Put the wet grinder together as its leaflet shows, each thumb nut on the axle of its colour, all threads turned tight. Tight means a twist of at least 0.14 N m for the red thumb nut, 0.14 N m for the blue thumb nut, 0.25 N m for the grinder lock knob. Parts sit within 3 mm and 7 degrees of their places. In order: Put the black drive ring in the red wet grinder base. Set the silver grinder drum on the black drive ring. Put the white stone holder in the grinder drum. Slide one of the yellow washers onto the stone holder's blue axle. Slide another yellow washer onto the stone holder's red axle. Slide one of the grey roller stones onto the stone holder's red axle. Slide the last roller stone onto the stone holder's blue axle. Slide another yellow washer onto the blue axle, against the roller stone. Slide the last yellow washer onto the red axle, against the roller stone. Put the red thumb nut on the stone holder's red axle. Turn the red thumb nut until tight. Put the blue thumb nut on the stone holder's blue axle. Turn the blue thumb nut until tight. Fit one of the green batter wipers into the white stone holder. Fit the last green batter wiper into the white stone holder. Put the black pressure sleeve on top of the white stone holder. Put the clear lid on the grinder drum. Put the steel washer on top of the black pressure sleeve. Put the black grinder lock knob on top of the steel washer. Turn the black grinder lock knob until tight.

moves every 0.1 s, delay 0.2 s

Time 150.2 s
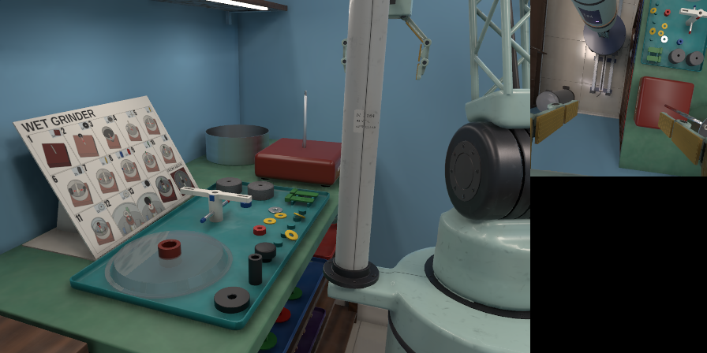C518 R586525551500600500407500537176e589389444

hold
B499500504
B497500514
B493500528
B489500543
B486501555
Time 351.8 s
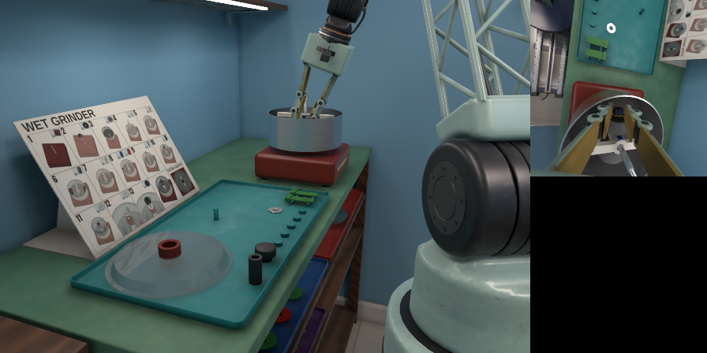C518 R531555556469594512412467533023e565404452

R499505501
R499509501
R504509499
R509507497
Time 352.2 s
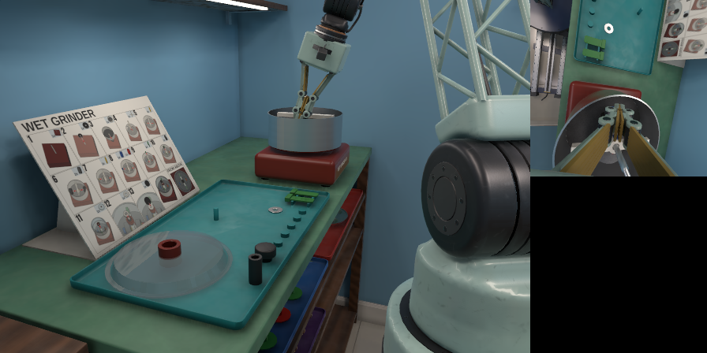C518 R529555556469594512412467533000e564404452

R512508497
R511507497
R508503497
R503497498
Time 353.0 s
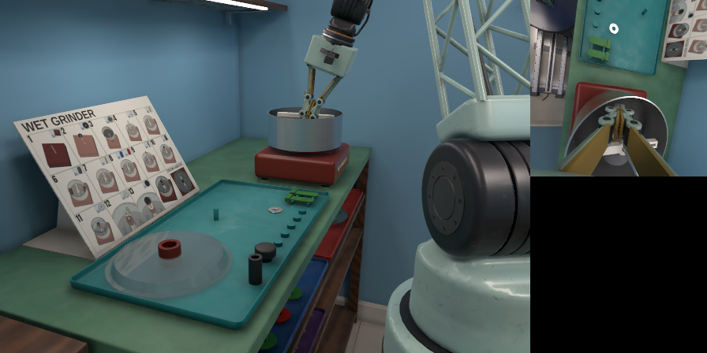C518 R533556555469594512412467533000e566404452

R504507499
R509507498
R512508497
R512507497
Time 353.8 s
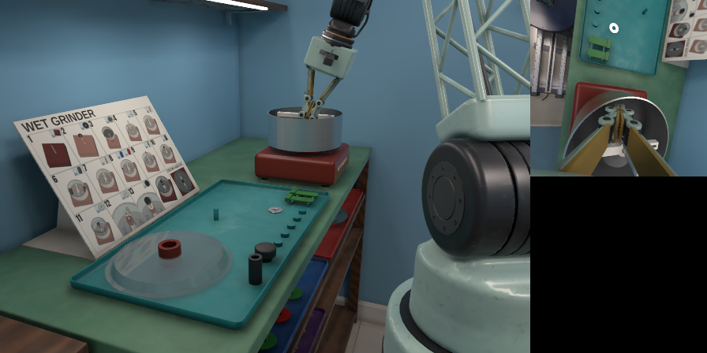C518 R533557555469594512412467533000e566404452

R485499505
R494505502
R503508500
R509507498
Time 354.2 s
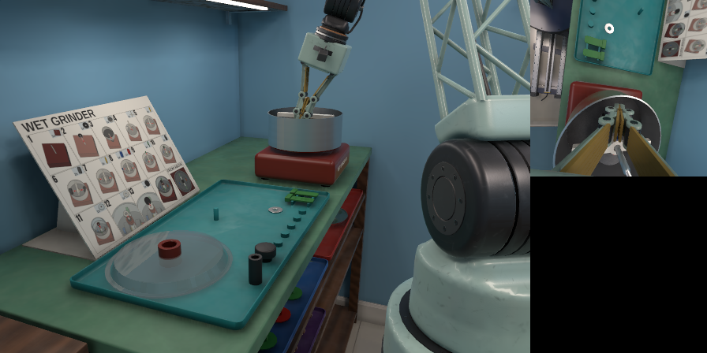C518 R529555556470595512412468534000e564404452

R512508497
R512507497
R509502498
R504498499
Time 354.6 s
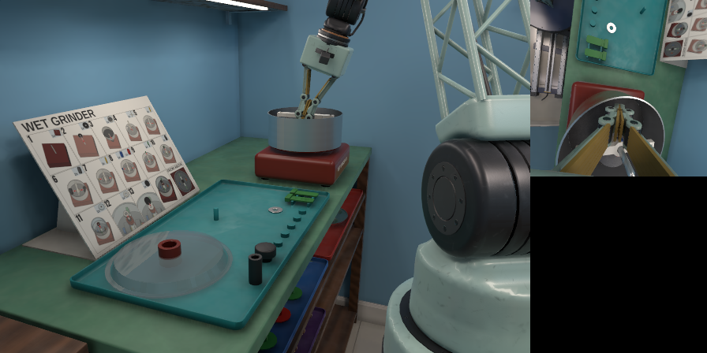C518 R531557555469594512412467533000e565404452

R493493502
R484492506
R485499505
R494506503
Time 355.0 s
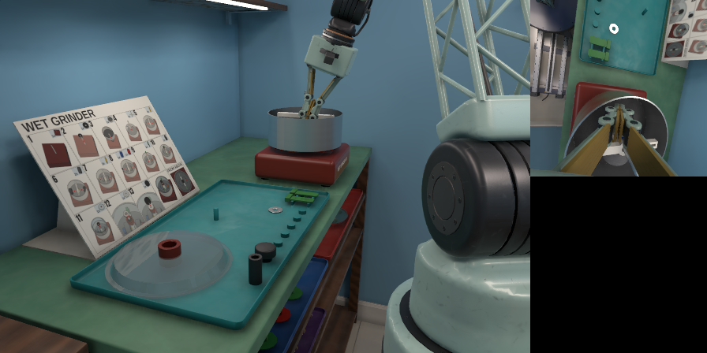C518 R533556555469594512412467533000e566404452

R504507499
R509507498
R512508497
R512507497
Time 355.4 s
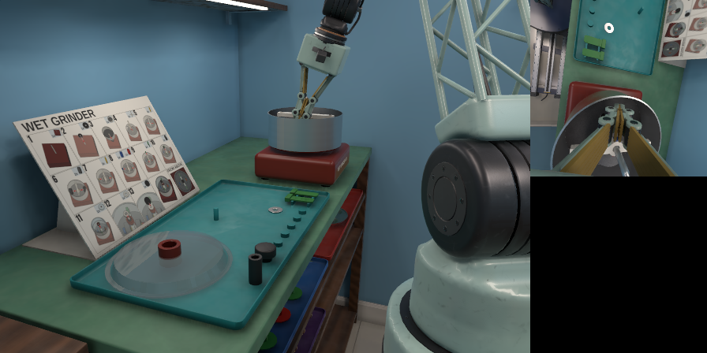C518 R529556556470595512412467533000e564405453

R509503498
R504497499
R493493502
R484492505
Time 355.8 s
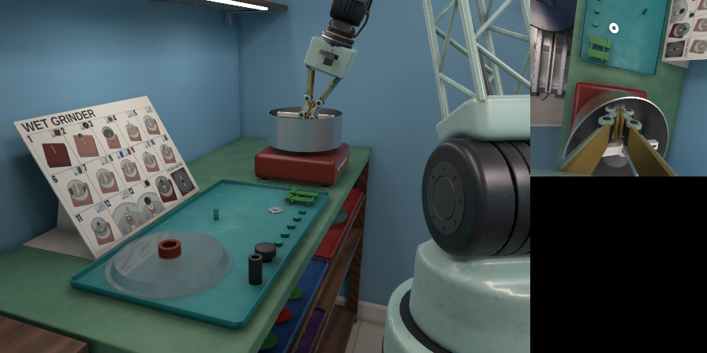C518 R533557555469594512412467533000e566404452

R485499506
R494505503
R504507499
R509507497
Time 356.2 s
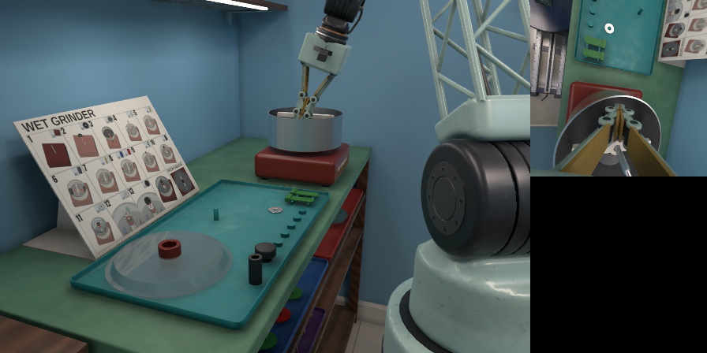C518 R529555556470595512412468534000e564404452

R512508497
R511507497
R509502498
R504498499
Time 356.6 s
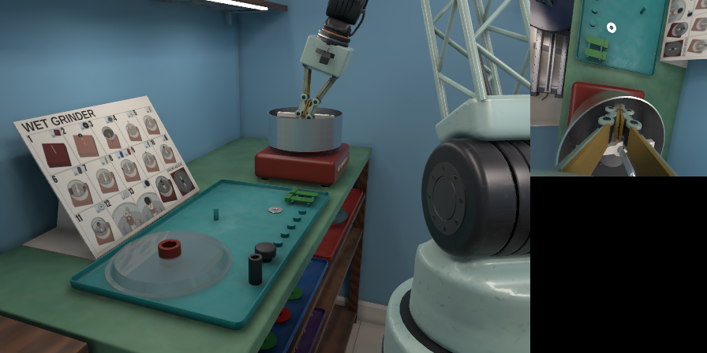C518 R531557555469594512412467533000e565404452

R493493502
R484492505
R485498505
R494506503
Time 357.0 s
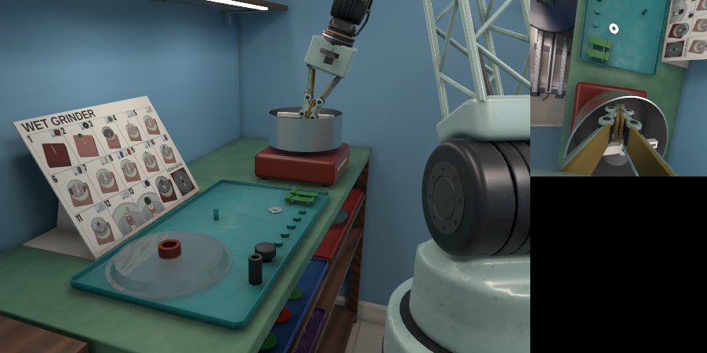C518 R533556555469594512412467533000e566404452

R504508499
R509507498
R512508497
R511507497
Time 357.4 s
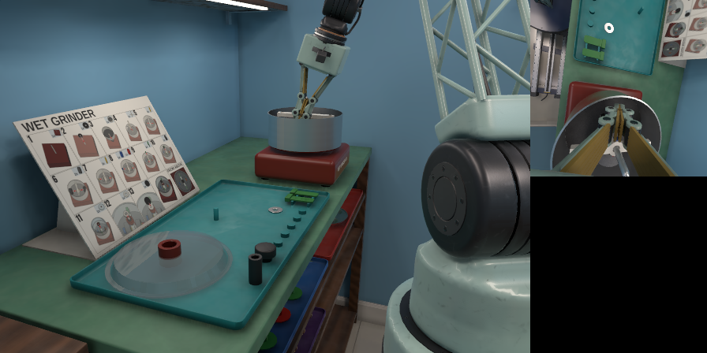C518 R529556556470595512412467533000e564405453

R509503497
R504497499
R493493502
R484491506
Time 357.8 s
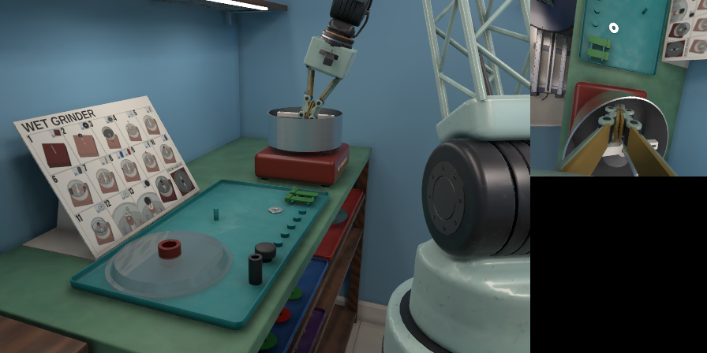C518 R533557555469594512412467533000e566404452

R485495505
hold
hold
hold
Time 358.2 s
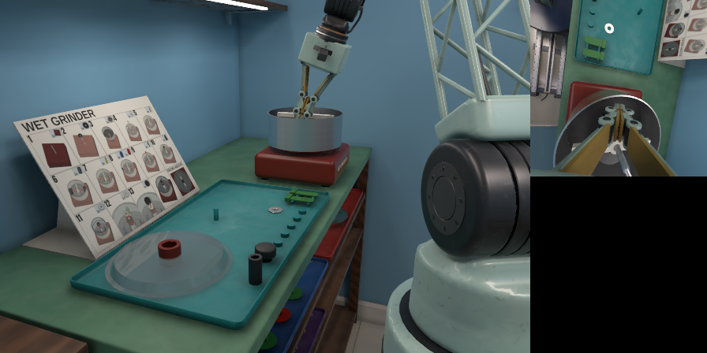C518 R529555556470595512412468534000e564404452

R500504500
R500508500
R504508499
R509506498
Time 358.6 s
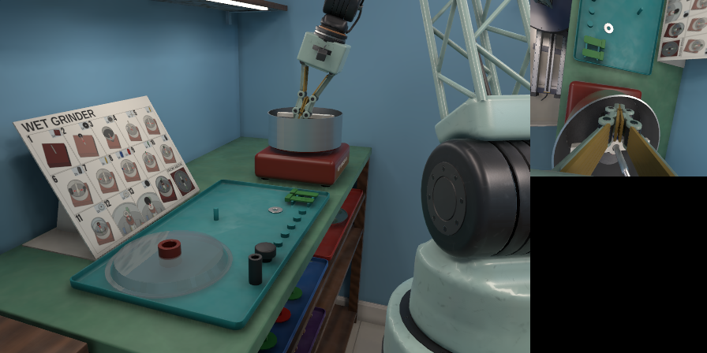C518 R529555556469594512412467534000e564404452

R511508497
R511507497
R508502498
R504497499
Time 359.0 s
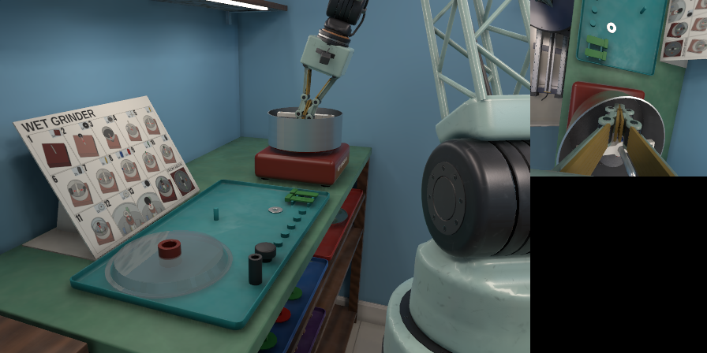C518 R531557555469594512412467533000e565404452

R492493503
R484492506
R484499505
R494505502
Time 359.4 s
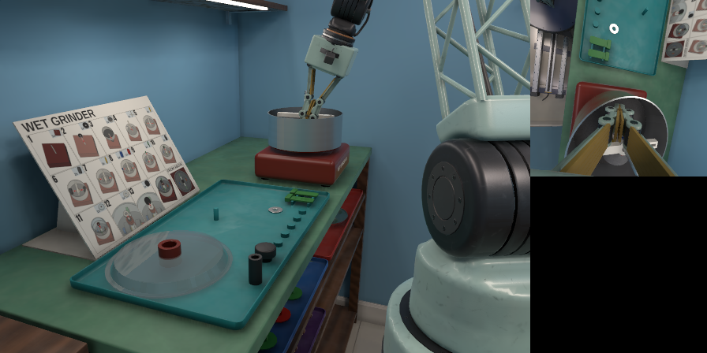C518 R533556555469594512412467533000e566404452

R504507499
R509507498
R512508497
R512507497
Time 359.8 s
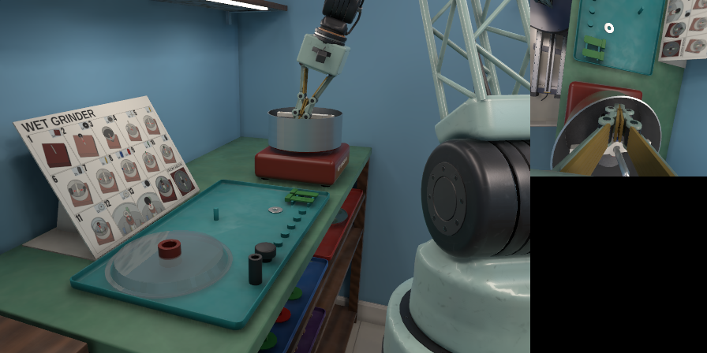C518 R529556556470595512412467533000e564404453

R509502498
R503497499
R492493503
R484492505
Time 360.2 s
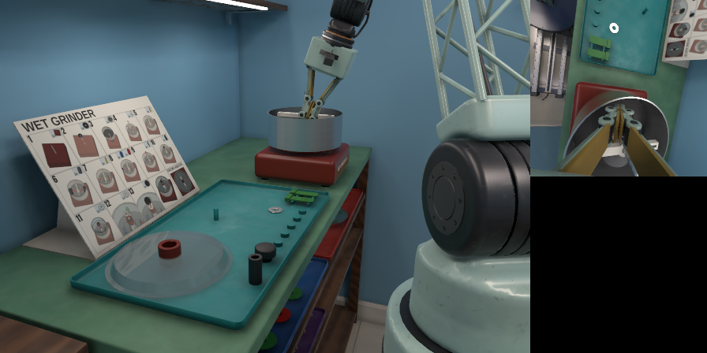C518 R533557555469594512412467533000e566404452

R485499505
R494505502
R504507500
R509507498
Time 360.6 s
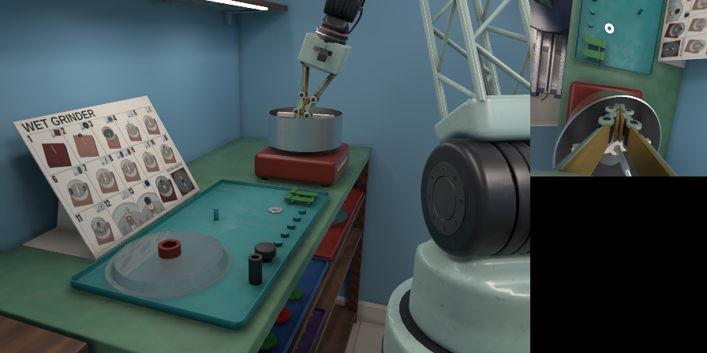C518 R529555556470595512412468534000e564404452

R512508497
R512507497
R509502498
R504497499
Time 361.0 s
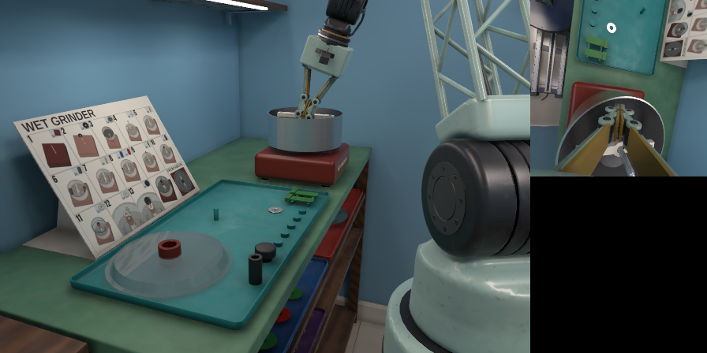C518 R531557555469594512412467533000e565404452

R493493502
R484492506
R485499506
R494505503
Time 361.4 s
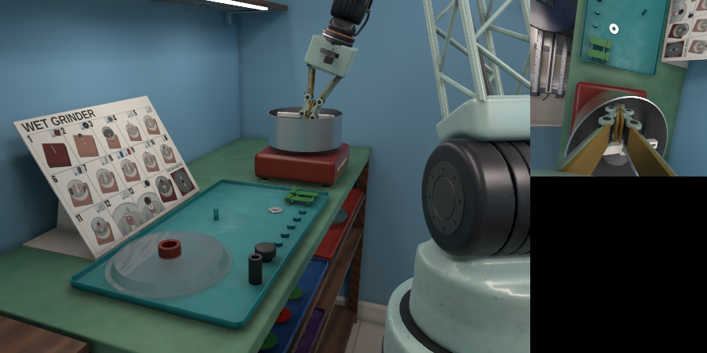C518 R533556555469594512412467533000e566404452

R504508499
R509507497
R512508497
R511507497
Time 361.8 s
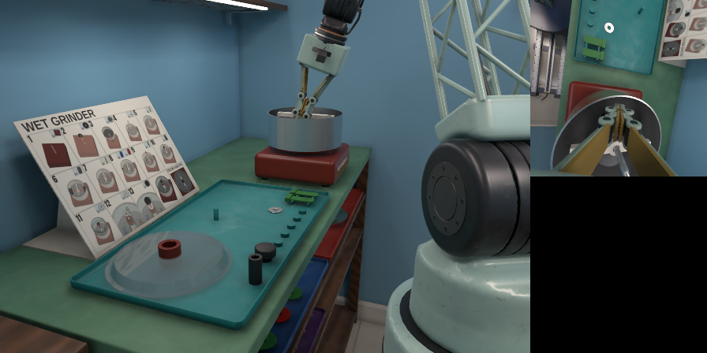C518 R529556556470595512412467533000e564405453

R509502497
R504498499
R493493502
R484492506
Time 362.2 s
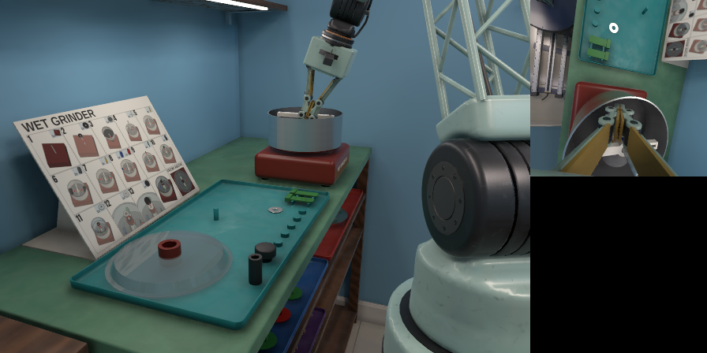C518 R533557555469594512412467533000e566404452

R485499505
R494506503
R503508499
R509507498
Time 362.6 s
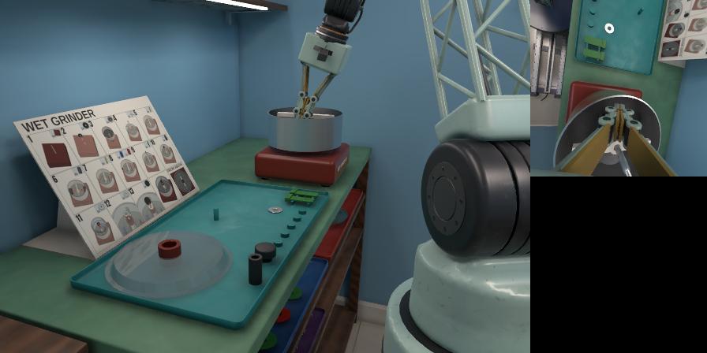C518 R529555556470595512412468534000e564404452

R512508497
R512507497
R509502498
R504497499
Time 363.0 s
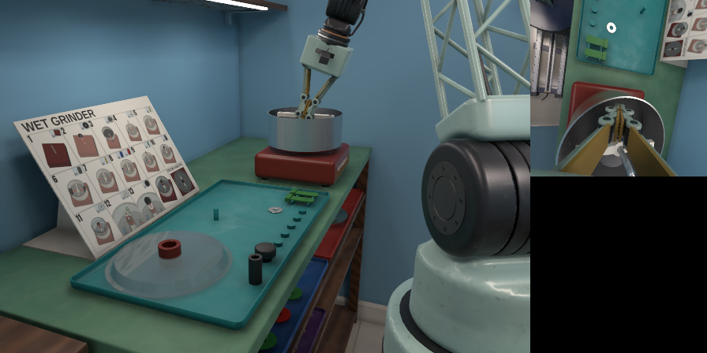C518 R531557555469594512412467533000e565404452

R493493502
R484492505
R485499505
R494506503
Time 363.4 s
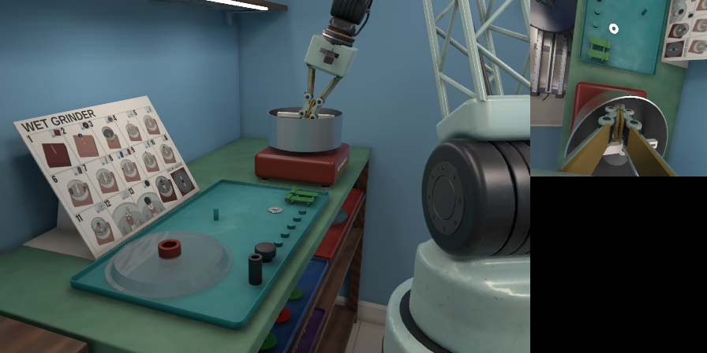C518 R533556555469594512412467533000e566404452

R504508500
R509507498
R512508497
R512507497
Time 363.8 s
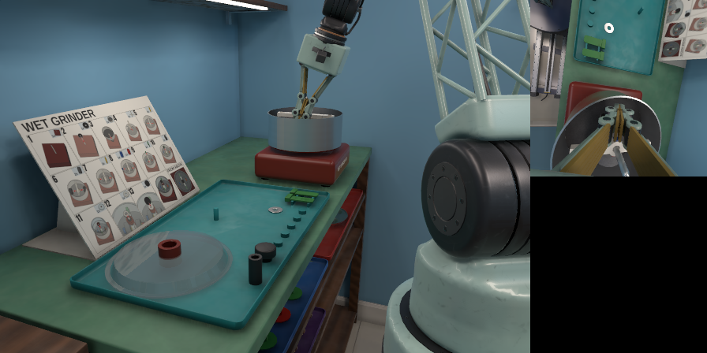C518 R529556556470595512412467533000e564405453

R509502497
R504497499
R493493503
R484492506
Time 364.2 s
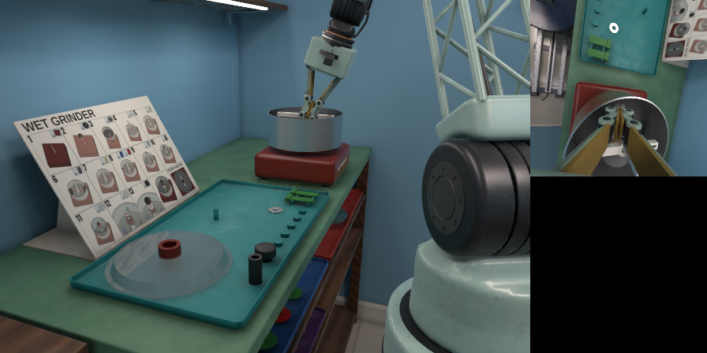C518 R533557555469594512412467533000e566404452

R485499505
R493505502
R504508499
R509507498
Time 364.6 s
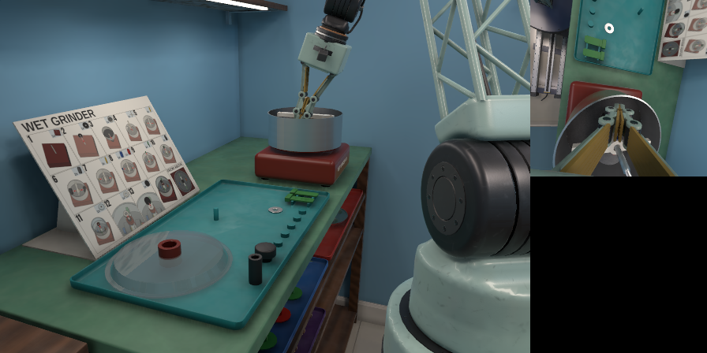C518 R529555556470595512412468534000e564404453

R512508497
R511507497
R509502498
R504497499
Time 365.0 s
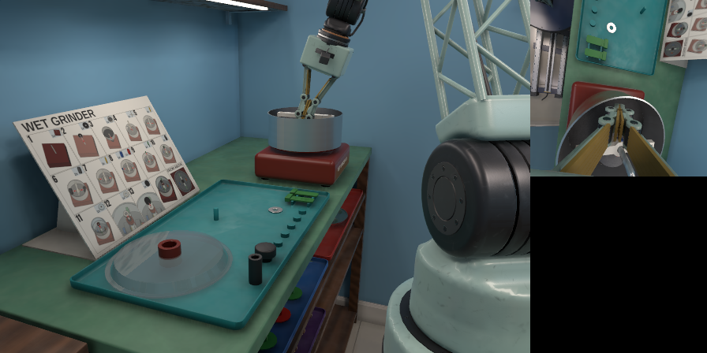C518 R531557555469594512412467533000e565404452

R493493502
R484492505
R486495505
hold
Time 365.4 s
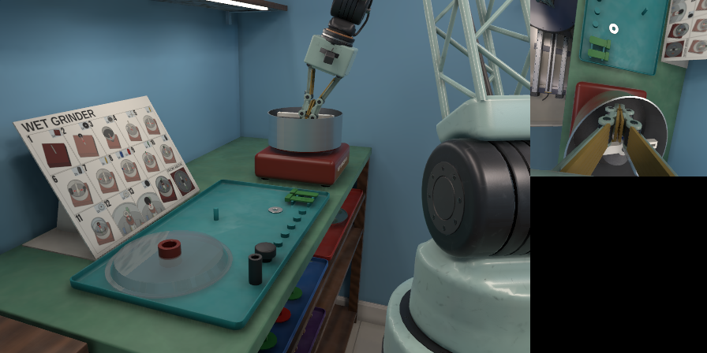C518 R533556555469594512412467533000e566404452

hold
hold
R499504500
R500508500
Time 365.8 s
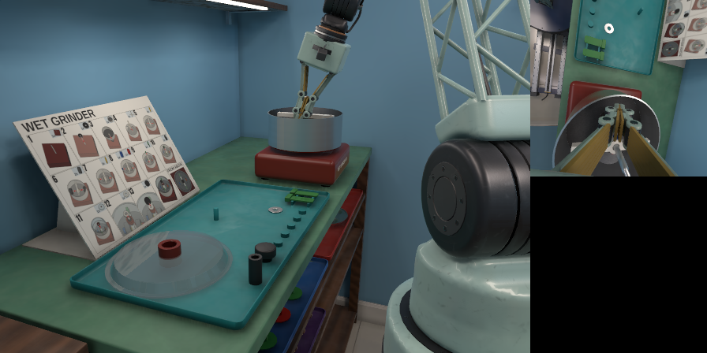C518 R529554556470595512412467533000e564404452

R503509499
R509506498
R511507497
R511506497
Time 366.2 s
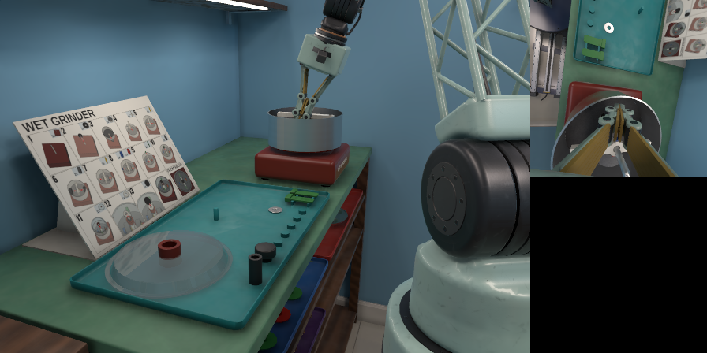C518 R529556556469594512412467533000e564404453

R508503497
R505499498498500499536
R499494500497500496500
R493491502494500492500
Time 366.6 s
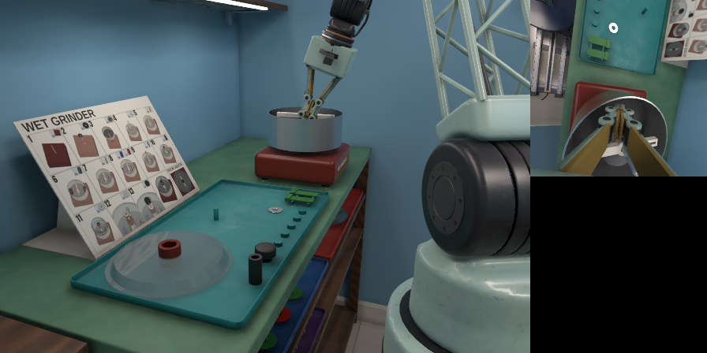C518 R533557555469594513412466533000e566404452

R488491503490499486500
R488494504487499481500
R490496504489499482500
R493497503492500486500
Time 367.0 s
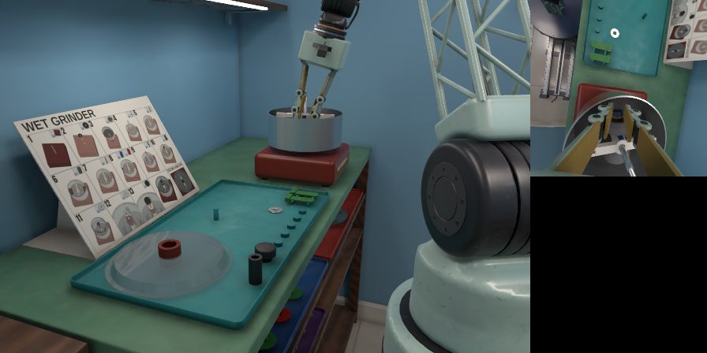C518 R531554555478597505409477535034e562405454

hold
R498500500498500497500
hold
hold
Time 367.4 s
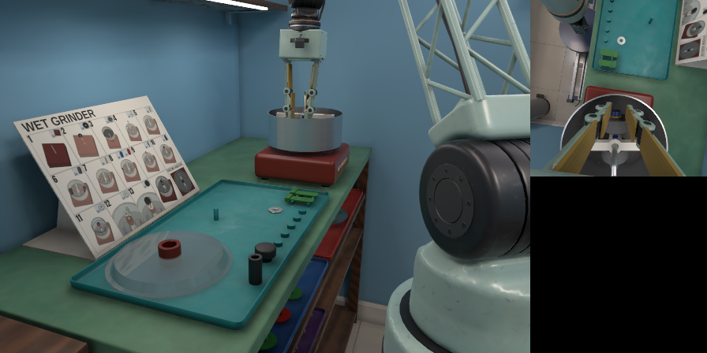C518 R528552556496600493407499536036e553411461

hold
hold
R501500501496496497503
R501500502492493493500
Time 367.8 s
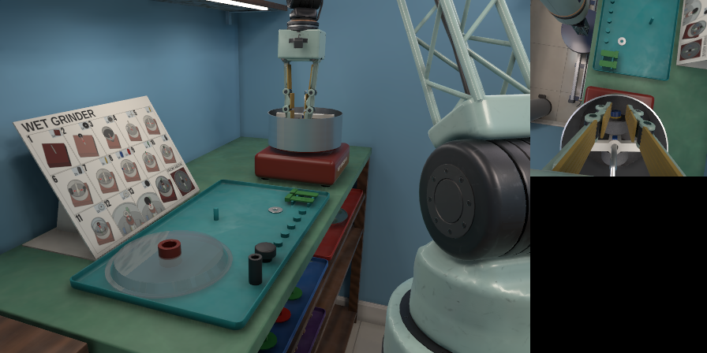C518 R528552556497600492407500536036e552412462

R500501503491492492500
R501500501492493493500
R501499501495496495500
R500502501
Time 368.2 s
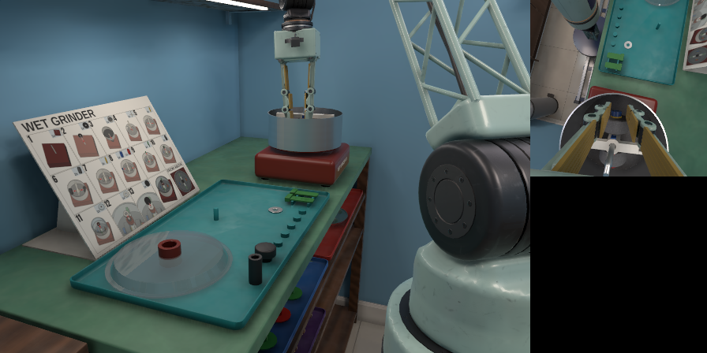C518 R528552557504599484405509528039e549416467

R500505500498500495500
R500509500498500492500
R499513501498500490500
R500513501498500489500
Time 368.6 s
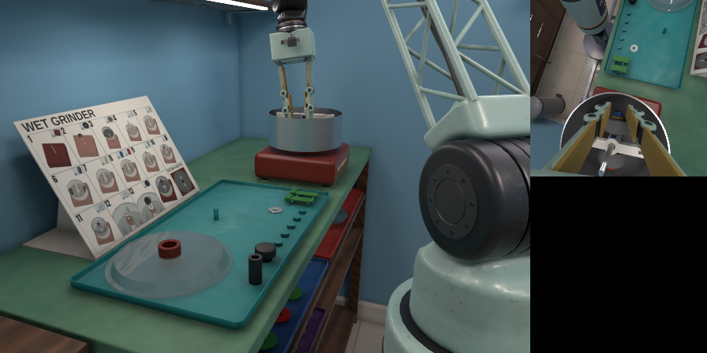C518 R529552557510597479404515525039e546420471

R500512501498500490500
R499511501498499491481
R500505500499499494500
R499502500
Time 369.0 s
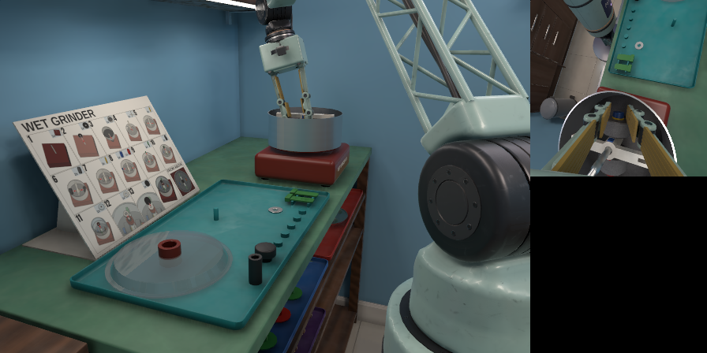C518 R529558557523594476407529524039e540426476

hold
hold
hold
R501500500501501502500
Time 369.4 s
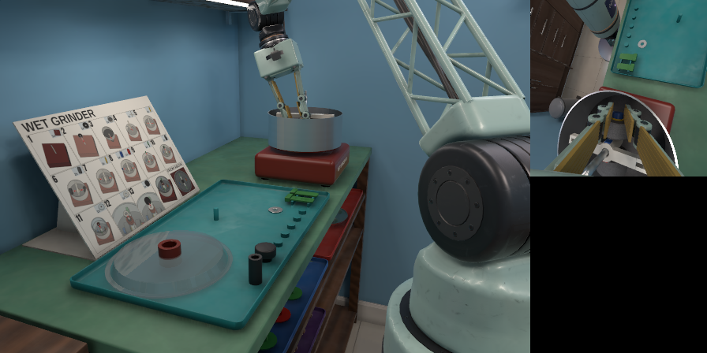C518 R528559557529592475409534523027e537428478

R502500500503502512490
R503500500505504522500
R503499499507505529500
R502500499508505530500
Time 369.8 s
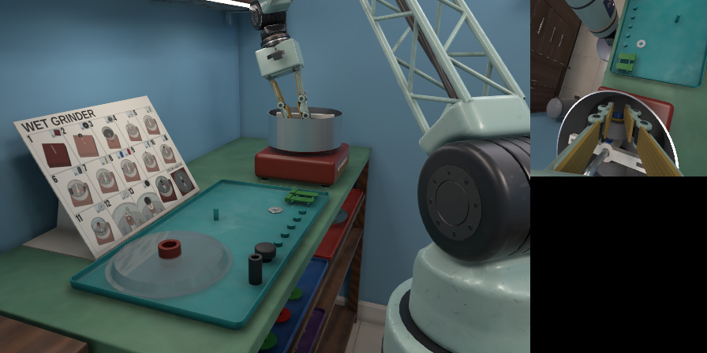C518 R529559557524594476408530524026e539426476

R503500499508505530500
R503501500508506529500
R502501500508505526500
R502500499508505522500
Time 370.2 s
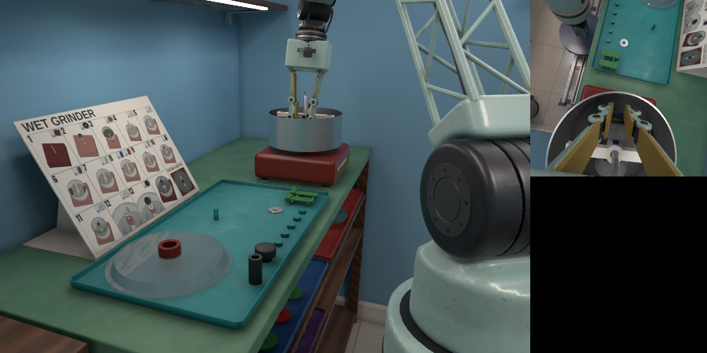C518 R530559557484598487406489531026e558415468

R501499499506504515500
R501498500503502510500
R500498500501501506500
R501498500
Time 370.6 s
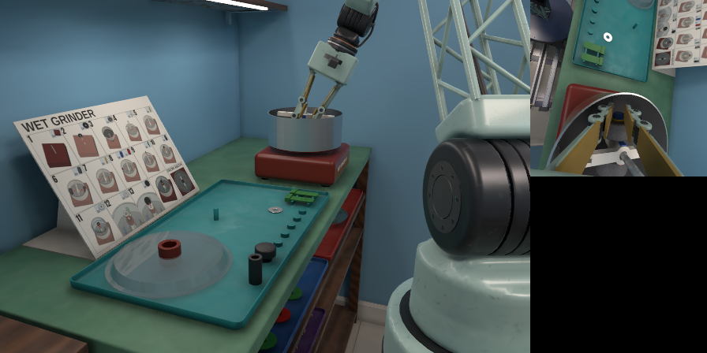C518 R530560557455589500416458533026e570412464

hold
hold
hold
R500498500501500501510
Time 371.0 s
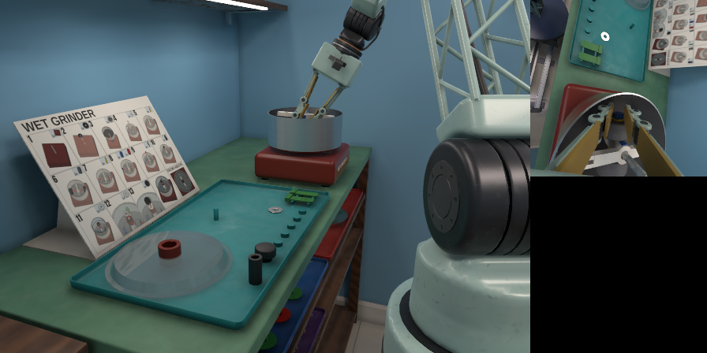C518 R530560557451587500418454533026e572412464

R501498500501500501509
hold
hold
hold
hold
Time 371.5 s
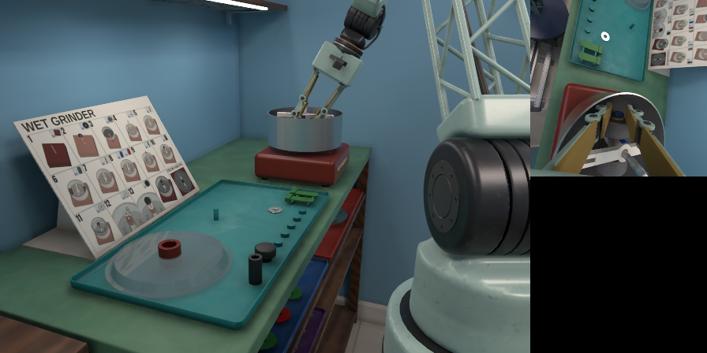C518 R531559557451587501418454533035e572412464

hold
R498500500496500491500
R496499501493500482500
R492499502490500474500
R494499502489500471500
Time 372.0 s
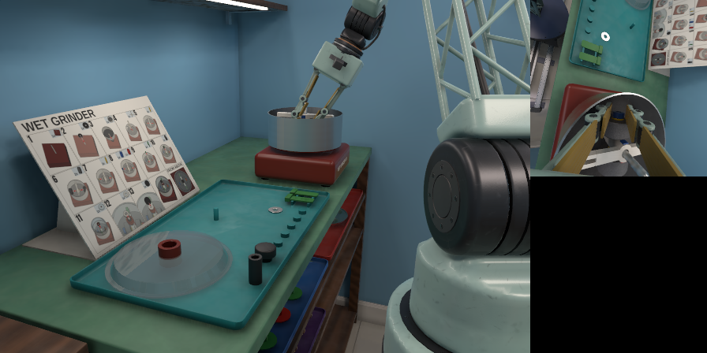C518 R531559557454589500417456534035e571412464

R493500503489500468500
R494501503489499467500
R494502504489499468500
R496502503490500472484
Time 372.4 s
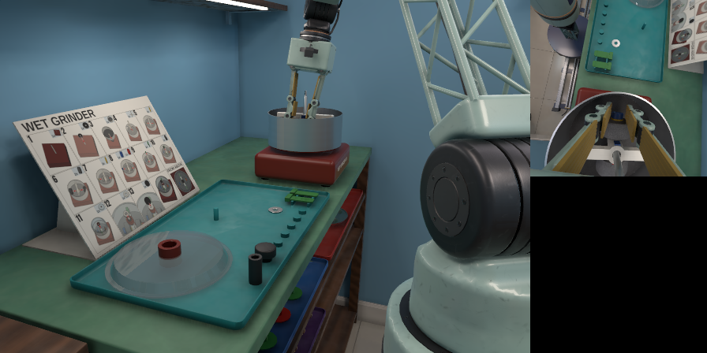C518 R528559557488598485408494538035e555417469

R497501502494500481500
hold
hold
R500501500500500499500
